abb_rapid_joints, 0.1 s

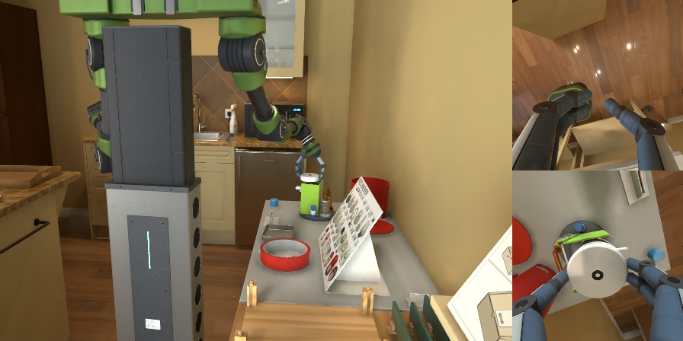R joints 12 39 52 -40 -93 -88, 664 -417 191, 1 0 -100, 27 96 0, 79, tips 0 -49 145, 12 47 147, -12 47 147. L joints 36 8 113 32 -95 135, 474 432 260, 0 1 -100, 94 -34 0, 18, tips 0 18 146, 12 -16 146, -12 -17 146. Torso joints 786. Base. Camera -1253 -494 656, 96 16 -23, 17 -99 1
T_ROB_R: MoveAbsJ [12.1,39.5,52.3,-39.8,-93.0,-88.2], vmax, fine, tool0;
T_ROB_R: g_MoveTo 78.7;
T_ROB_R: Set_thumb [0.0,-48.7,145.3];
T_ROB_R: Set_index [11.5,47.1,146.5];
T_ROB_R: Set_middle [-11.5,47.0,146.7];
T_ROB_L: MoveAbsJ [35.8,7.6,113.5,31.9,-94.7,134.6], vmax, fine, tool0;
T_ROB_L: g_MoveTo 17.7;
T_ROB_L: Set_thumb [0.0,18.1,145.6];
T_ROB_L: Set_index [11.5,-16.4,146.3];
T_ROB_L: Set_middle [-11.5,-16.9,146.5];
Set_torso [785.8];
Set_base [0.0,0.0,0.0];

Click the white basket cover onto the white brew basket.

T_ROB_R: MoveAbsJ [12.5,39.7,51.8,-39.7,-92.7,-88.4], vmax, fine, tool0;
T_ROB_R: g_MoveTo 63.8;
T_ROB_R: Set_thumb [0.0,-34.6,144.3];
T_ROB_R: Set_index [11.5,33.7,146.2];
T_ROB_R: Set_middle [-11.5,36.2,146.5];
T_ROB_L: g_MoveTo 18.0;
T_ROB_L: Set_thumb [0.0,18.3,145.5];
T_ROB_L: Set_index [11.5,-16.4,146.2];
T_ROB_L: Set_middle [-11.5,-17.3,146.4];
Set_base [-0.2,-0.2,0.0];
